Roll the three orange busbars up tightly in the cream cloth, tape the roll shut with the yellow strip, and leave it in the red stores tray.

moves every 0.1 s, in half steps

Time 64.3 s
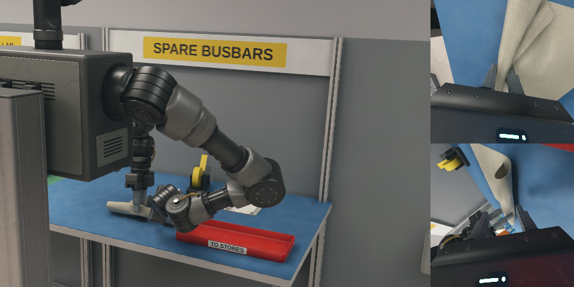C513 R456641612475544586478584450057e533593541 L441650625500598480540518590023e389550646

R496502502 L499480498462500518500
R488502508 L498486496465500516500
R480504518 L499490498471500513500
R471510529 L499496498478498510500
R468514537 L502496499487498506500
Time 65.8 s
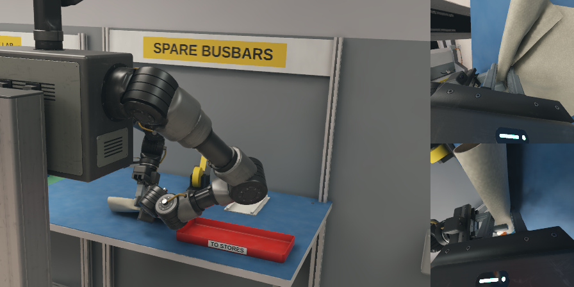C513 R446647626475544586477584451028e523596553 L441646625486584447534554577023e403554637

R500500500500500500490
R501500497500500500490
R499500498499500498490
R500500500499500498490
hold
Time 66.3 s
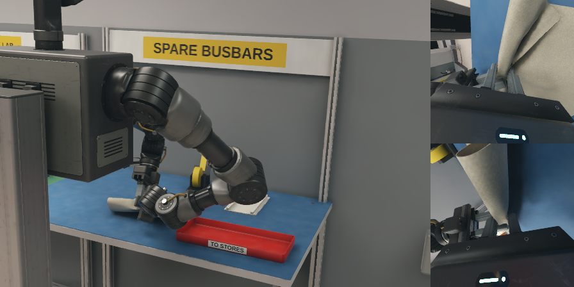C513 R446647626476545586478584450021e523596553 L441647625486584447534554577023e403554637

hold
hold
hold
hold
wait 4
L497496499
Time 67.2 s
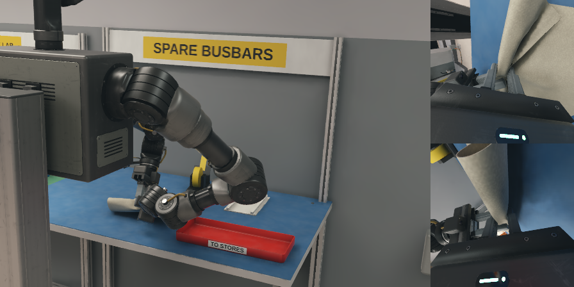C513 R446647626476544586478584450020e523596553 L441647625486584447534554577023e402554637

hold
hold
hold
L499500498501500502539
hold
hold
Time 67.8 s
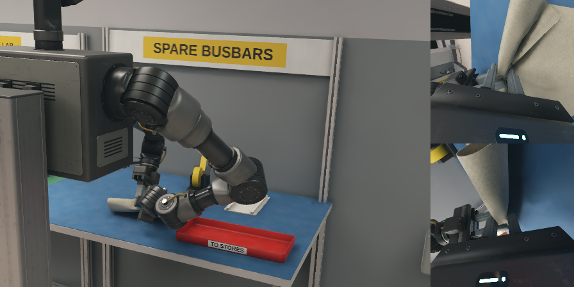C513 R446647626476545586478584450020e523596553 L441647625486584447534554577028e402554637

hold
hold
hold
R497496499499500503500 L497500499499500498500
R497498499488500508500 L496506495502492479500e425502552
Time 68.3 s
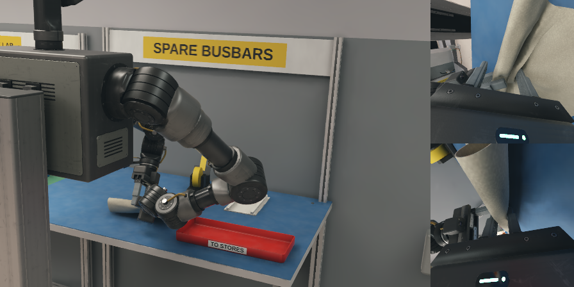C513 R446647626476545586478584450020e523596554 L441646625486584447534554577062e402554637

R497500499473500513500 L497510495507482457500
R494500501462500518500 L500506500513480448500e335538572
R493500499457500522500 L500502504520484449500
R499500494454500524500e520418548 L503500503524488452500e370542525
R502502490446500527500 L507498501530490451500
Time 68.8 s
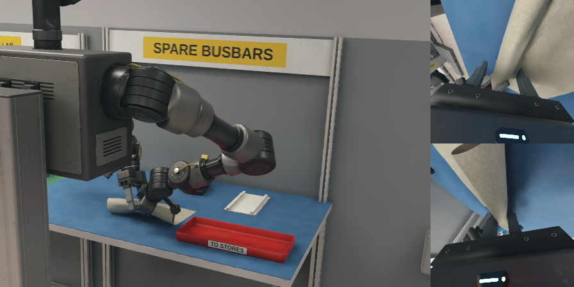C513 R445647626465568565466555424020e530577564 L441648625529587461540526588062e364562652

R502504490435500530500 L507500501539496451500
R498502492423500533500e486436551 L504498505549498453500
R496500491416502537500e472454550 L503498505560500457500
R496498491412502538500 L504498505566500463500
R497496493419502535500 L505498502563500469500
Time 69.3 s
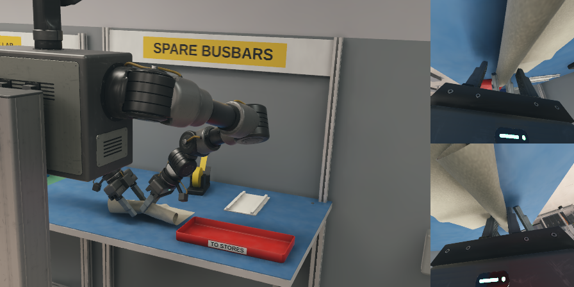C513 R445648624440580507461478411019e525563578 L443648626564577502539465585062e343574649

R498496490425500533500 L504496500558500473500e457576458
R498494496440502528500 L504496500549500477500
R495496498456502520500 L501500502536498483460
R495498498476500511500 L499500503522498490460
L500500500509498496460
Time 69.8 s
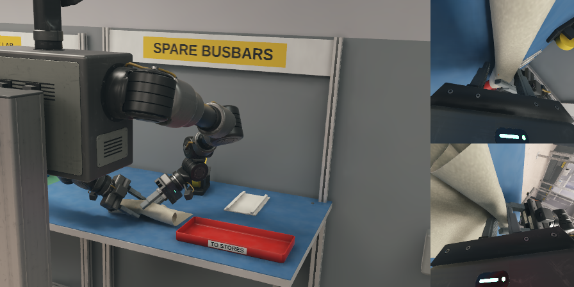C513 R445647623424558471471430435020e507567589 L443647626576559529529430565045e335590640

R501500497501500502500 L501500497504500498460
L503500497502500499490
L502500499500500500490
R500498500500500500540 L500500500500500500490
R498498501500500500540 L498500501500500500490
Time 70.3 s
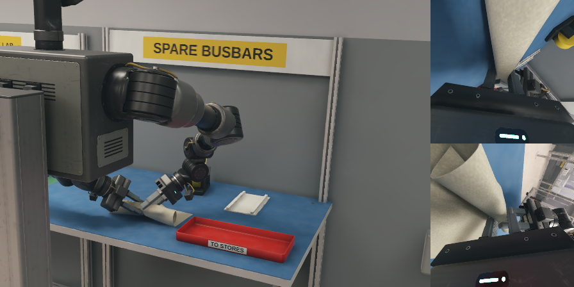C513 R445647622424559471471430435020e508567588 L444648626576558530529429565024e335591639

R500498500498500501540
R502500499500500500530
L502496499
hold
hold
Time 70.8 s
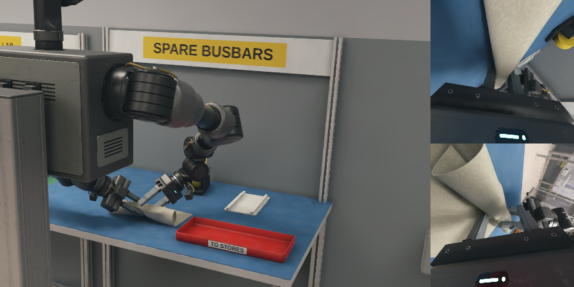C513 R445647622424558471471430435062e508567589 L444648626576558530529430565024e335591639

R499502498511500495500 L499498498488502503500
R498506496525500488500 L500498496474502510500
R504506498541500483500 L500498496460500518500e529432544
R507504501552500478500 L500500496451500523500
R506500504561500474500e562482458 L497500497442500527500
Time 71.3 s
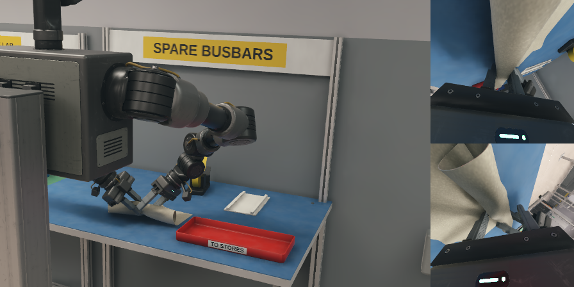C513 R445648622432573489464455419062e519566581 L444648626568572510537454581024e340579647

R504500505571500467500 L495500494429500533500
R503500507580500463500 L493498494421498539500e558448522
R500498509584500463500 L493496494415498541500e567464511
R502496508581502465500 L497494495420498537500e574484499
R503498505572502469500 L500494496430500530500
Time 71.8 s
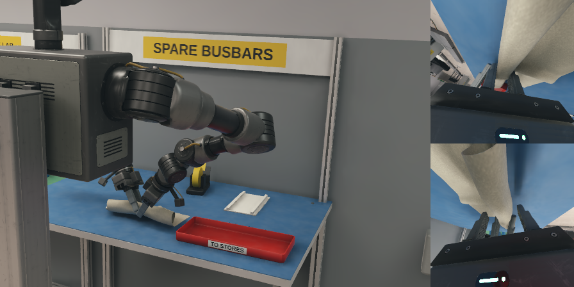C513 R445648625458577547462532413062e530569569 L442648624541578453539532586024e357568651

R502500504561500474500 L500494496441500525500
R499500503549500477500e491578451 L500494496453498522500
R501500502540502482460 L500494496464500517500
R499500503525502488460 L499496498477500508500
R501502502511502495460
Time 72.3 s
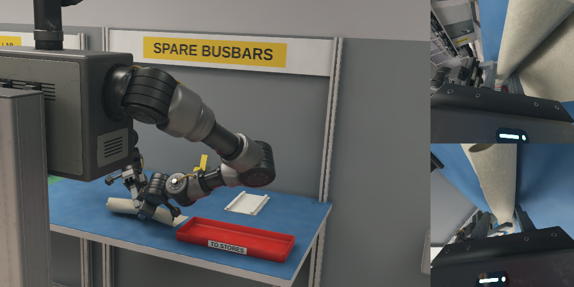C513 R446647625471559575470569434054e529587558 L442647623529559425529569566024e376569646

R498502501502500499460 L499498498498500501500
R498502501500500500468
hold
L499500498500500500539
hold
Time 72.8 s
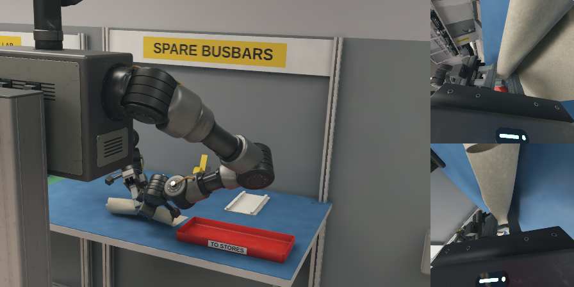C513 R446647625472558576471571435021e528588557 L442647623529558424528571565024e376569646

hold
hold
hold
hold
R499498498 L499500498502500499500
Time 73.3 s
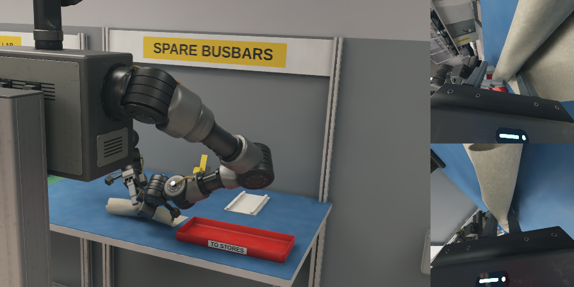C513 R446648626472558576471571435021e528588558 L442647623529558424528571564063e376569646

R497498499490498507500 L499502498513500494500
R497498497475498514500 L497504499525502488500
R497498497462500518500e512432545 L496504502540502482500
R496502495451500523500 L496504506551500477500
R497500497439500526500 L497502508560500472500
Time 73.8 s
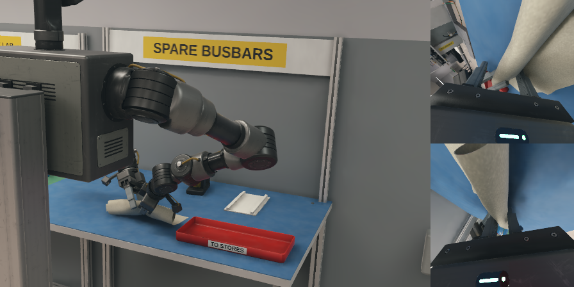C513 R445648625462572558464547419020e530575566 L442648624536573442537546581063e361569650

R498502492427500532500e487434552 L502502508571500467500e421498510
R499500489417502536500e477446550 L503500507582500462500e426508501
R499498489413500536500 L505498506584500461500e434530491
R498494492417500536500 L506498504578500464500e442552478
R497494495429500533500 L506498504570500465500
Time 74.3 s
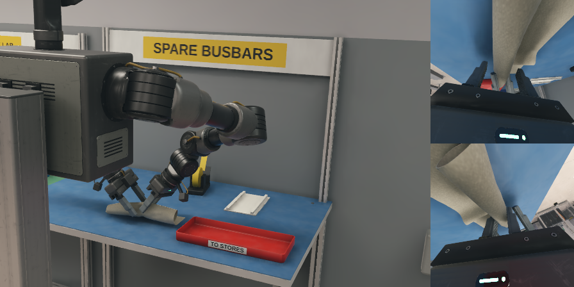C513 R445648623437578500461469413019e523564579 L443648625563578499540469586063e343575649

R497494497440500528500 L503498503562500472500e452574458
R496496495449500523500 L501500502551498477500
R498494496460500518500 L501500502540498482460
R499496498476500511500 L500502500524500491460
L502500499511500495460
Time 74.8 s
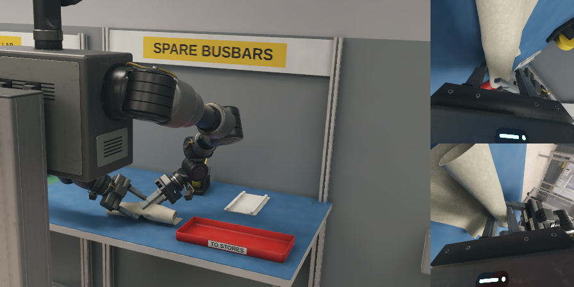C513 R444647623424559471471430435019e507567588 L443647626575559528530430565063e334591639

R499498498
hold
L502502499500500500460
L501498502500500500460
L501496502500500500490
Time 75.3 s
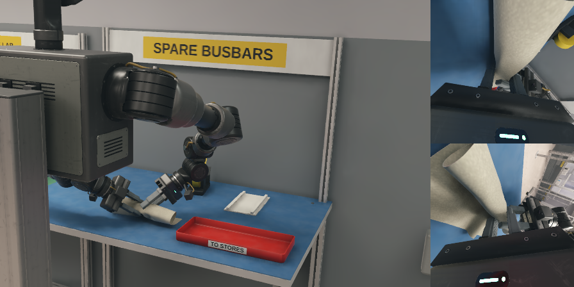C513 R445647622424558471471429436020e507567589 L443648626576558530529429564026e334592638

L503496501500500500490
L503498501500500500490
L502498499497500499490
L502498499497500499490
L502498499500500500490
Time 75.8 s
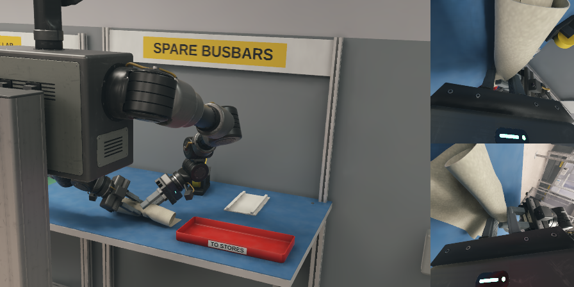C513 R445647622424558470471429436020e507567589 L443648626576558530529429564026e334592638

L502498499500500500490
hold
hold
hold
hold
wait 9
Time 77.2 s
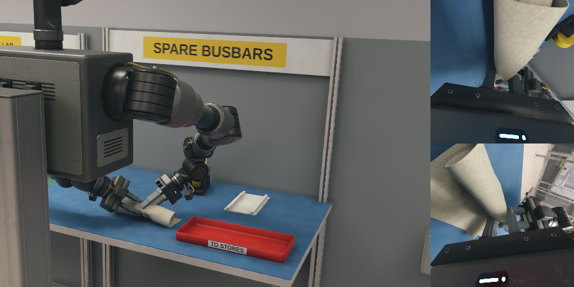C513 R445647622424558470471429436019e507567589 L443648626576558530529428563025e334592638

hold
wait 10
R497500499502500499540
R497500499502500499540
R497500499502500499540
R499502498502500499537 L503498501
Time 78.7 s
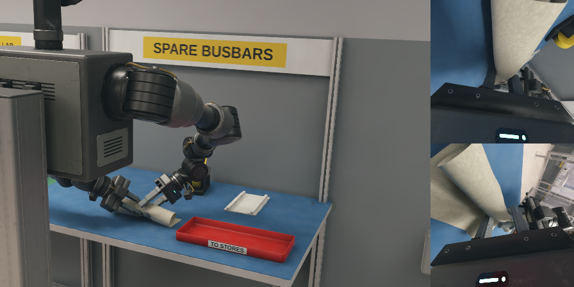C513 R444647622424558470471429436046e507567589 L444648626576558530529429564024e334592638

R502502499
hold
R500500500504500498500 L499498498496500500500
R500502500515500493500 L500498496485500505500
R502504499528500489500 L500498496473500513500
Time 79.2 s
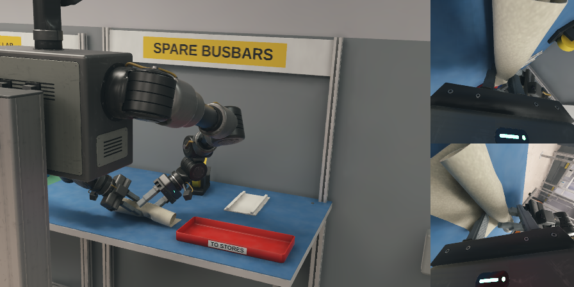C513 R444647622425561473470433432062e509567587 L444648626575560526530433568024e334590640

R505506497543500483500 L501500497458500519500e533430547
R507504501553500476500 L498500496447500524500
R506502504564500471500 L497500497436500529500
R505500506575500467500e557494452 L493502494426500534500e554436532
R503500507583500464500e546508452 L493498494419500540500
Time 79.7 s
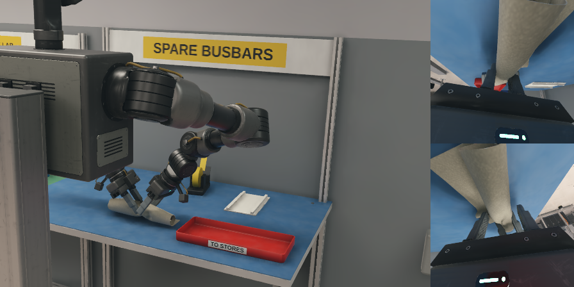C513 R446648623446582519460495409062e526565576 L443649625555582480542494591024e346572650

R502498508584500463500e533532452 L495496494419500540500
R501496506577502467500e519554450 L497494493424498535500
R501496506568502471500 L497494495433498531500
R500498504558500473500 L500492496444500526500
R501500502547500478500e490576450 L500494496454500519500
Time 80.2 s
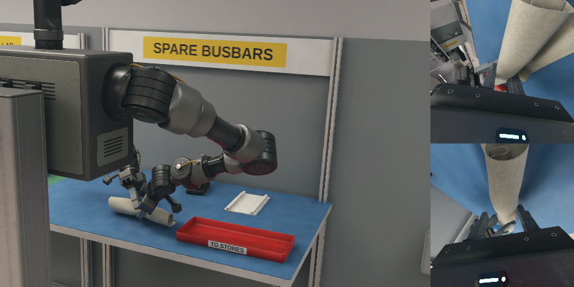C513 R446647625467566568468560426062e531579562 L442647623531565431533561572024e367569649

R501500502538502482460 L501496497465498514500
R501502502522502490460 L500498500482498508500
R498502501509500496460 L499498498495500503500
R496502502504500498460 L497498499
R498502501500500500460
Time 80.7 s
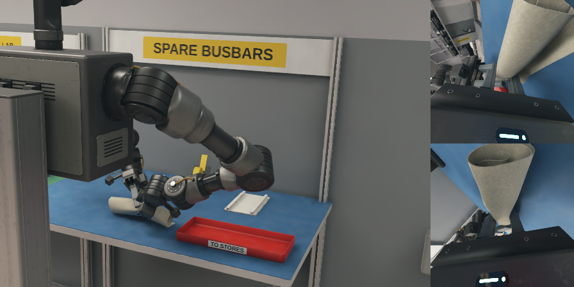C513 R446647625472558576471571436022e528589556 L442647623529558424529571565024e376569646

R501498502501500502472
hold
R500500500500500500500
L499500498500500500538
hold
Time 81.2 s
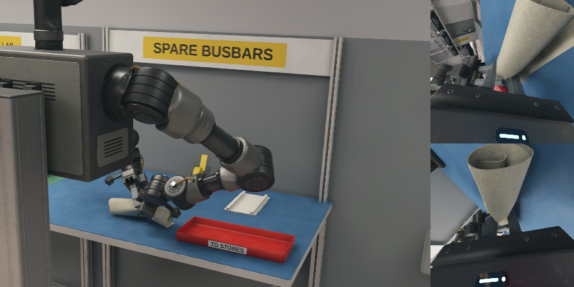C513 R446647625471558576471571436021e528589556 L442647623529558424529571565033e376570646

hold
hold
hold
hold
R497498499498500501500 L497500499502500499500
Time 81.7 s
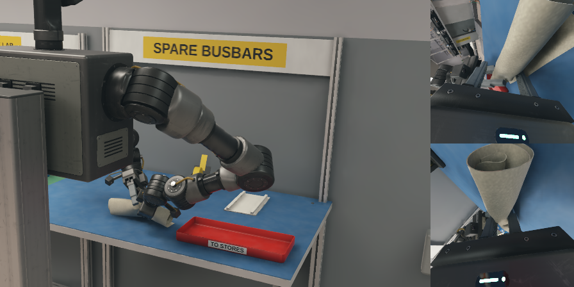C513 R446648625471558576471571435021e528589556 L442647623529558424529571565062e376570646

R497498499487500506500 L496502500515500493500
R497498499474500514500e513448534 L494506501529502487500
R497498499459500521500 L494504505542502481500
R497500497447500524500 L496502506553500476500
R499502494437500527500e496430553 L497502508562498472500
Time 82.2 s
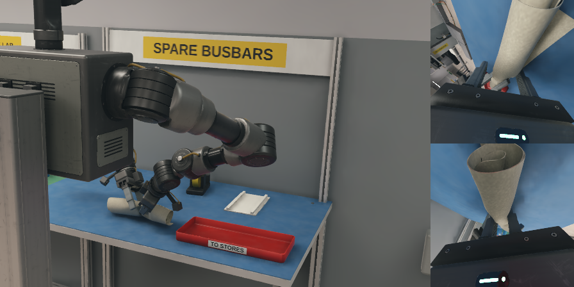C513 R445648625459575551463538415021e530575566 L441648624539576448538537584062e359570650

R500498491427500532500 L499502507573500466500
R500496491419502535500 L503500507582500462500
R499496489417502536500 L505498506585500461500e434534486
R498496490426502534500 L504496505578500464500e443550476
R495494494436502529500 L505496502565500470500
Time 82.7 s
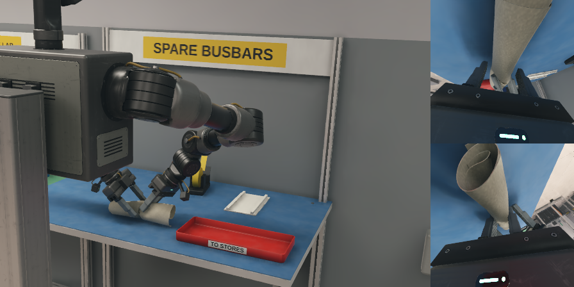C513 R445648623435576495462461416020e523566578 L442648626566575506538459583062e340577648

R496494491438498528500 L505498502558500473500
R497492495449498523500 L503500503549498477500e465572452
R495494498463500519500 L499502503538498482460
R495498498479500512500 L498502501522500490460
L500502500509500496460
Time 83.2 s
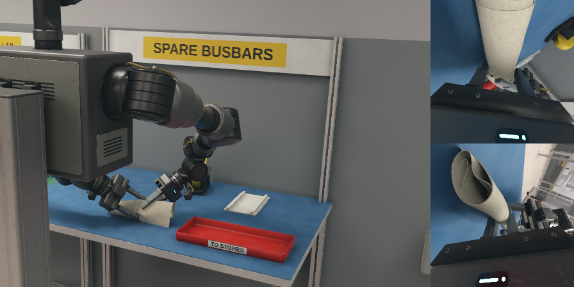C513 R444647623424558472470430435016e507568588 L442647626576558529529430565049e332592638

R502498495 L504500500502500499460
L504500500502500499490
L504500500502500499490
R495502498500498500540 L502500499500500500490
R495502498500498500540 L503498501499500498490
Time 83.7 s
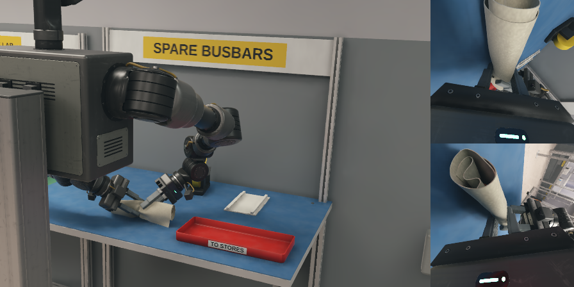C513 R445647623424559471470430435020e507568588 L442648627575559530529430565033e332592638

R497500497499498503540 L504498500501502497490
R498500496499498503540 L506498499502502499490
R497500497501500502540 L506498499502500499490
R498502496500500500530 L503498501501500497490
L502496499499500498490
